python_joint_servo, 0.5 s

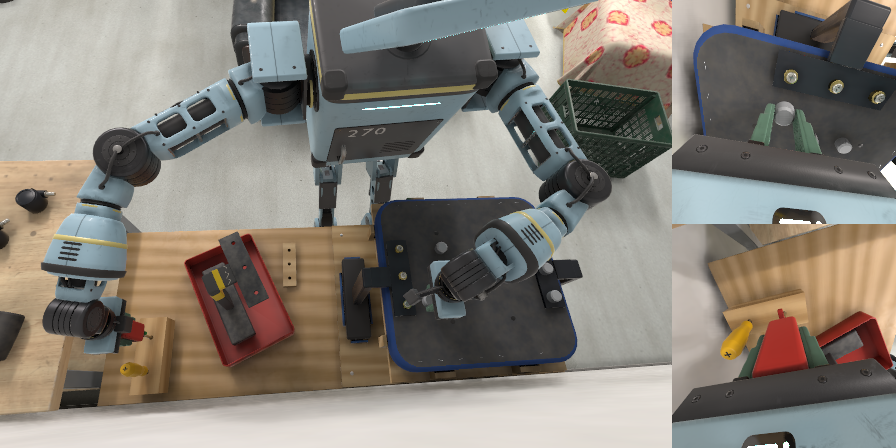R joints 96 70 -98 55 97 -75 -100, 445 -666 921, 0 1 -100, -100 10 0, 42. L joints 104 15 -88 84 89 -91 -27, 499 33 1025, 0 0 -100, -99 10 0, 27. Torso joints 488. Base. Camera 623 -268 1836, -38 13 -91, 16 98 7
right.servo_j([1.679, 1.226, -1.718, 0.960, 1.701, -1.311, -1.753])
right.gripper.move(0.042)
left.servo_j([1.813, 0.264, -1.544, 1.462, 1.556, -1.587, -0.478])
left.gripper.move(0.027)
torso.move(0.488)
base.move(0.000, 0.000, 0.000)

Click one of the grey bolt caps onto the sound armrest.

right.servo_j([1.681, 1.227, -1.718, 0.963, 1.699, -1.314, -1.751])
right.gripper.move(0.032)
left.servo_j([1.817, 0.153, -1.528, 1.387, 1.554, -1.601, -0.441])
left.gripper.move(0.000)
